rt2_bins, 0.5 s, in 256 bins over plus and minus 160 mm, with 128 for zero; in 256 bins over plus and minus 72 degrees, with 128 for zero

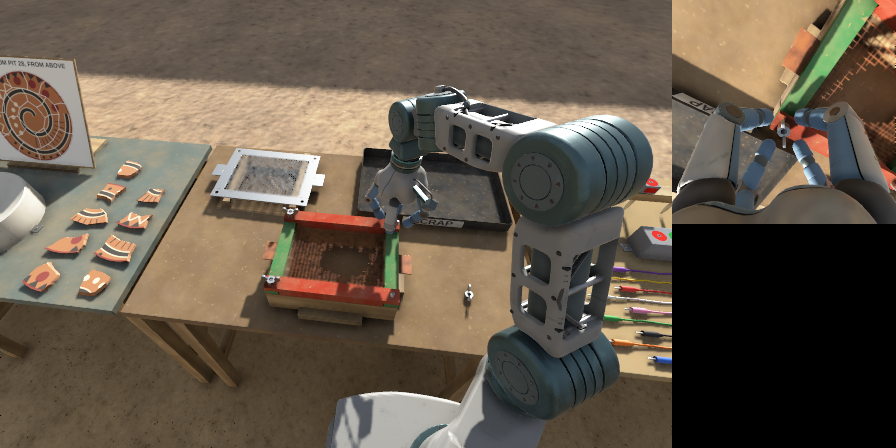R 540 120 110, 0 0 -100, 21 98 0, 45, tips 0 -32 158, 32 0 157, 0 31 157, -30 0 157. Base. Head 9 50. Camera 16 175 691, 64 10 -77, 16 -99 0

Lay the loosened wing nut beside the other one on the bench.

0 127 128 127 128 128 128 203 128 136 128 121 128 128 128 123 128 134 128 128 128 128 128 128 128
